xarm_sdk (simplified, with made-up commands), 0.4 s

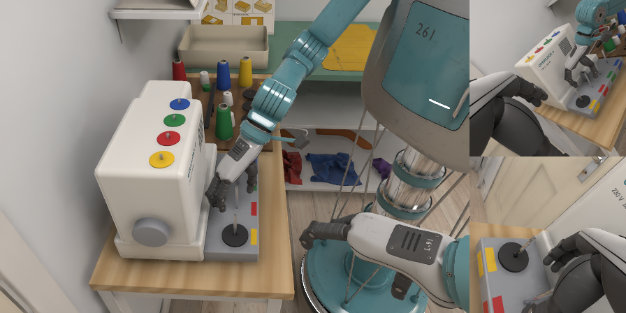R 526 -52 96, 1 0 -100, 98 22 1, 64, tips 15 7 125, 21 86 126, 4 86 125. L 497 237 254, -4 -27 -96, -52 83 -21, 96, tips 15 12 123, 21 -106 124, 4 -106 125. Base. Camera 722 368 624, -31 -68 -66, -91 42 0
right.set_servo_cartesian([526.1, -52.1, 95.9, 179.7, 0.0, 102.6])
right.set_gripper_position(565)
right.move_thumb(14.9, 7.1, 124.6)
right.move_index(21.2, 86.1, 125.5)
right.move_middle(3.6, 85.7, 125.3)
left.set_servo_cartesian([496.5, 236.6, 254.2, -167.7, -9.8, -149.8])
left.set_gripper_position(850)
left.move_thumb(15.2, 12.0, 123.1)
left.move_index(21.2, -105.7, 124.2)
left.move_middle(4.1, -106.2, 125.3)
base.move(0.0, 0.0, 0.0)

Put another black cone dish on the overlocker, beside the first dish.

right.set_servo_cartesian([478.7, -143.0, 121.6, 180.0, 0.1, 104.9])
right.set_gripper_position(561)
right.move_thumb(14.9, 7.2, 124.6)
right.move_index(21.1, 86.0, 125.5)
right.move_middle(3.7, 85.6, 125.4)
left.set_servo_cartesian([496.5, 236.6, 254.2, -167.8, -9.8, -149.8])
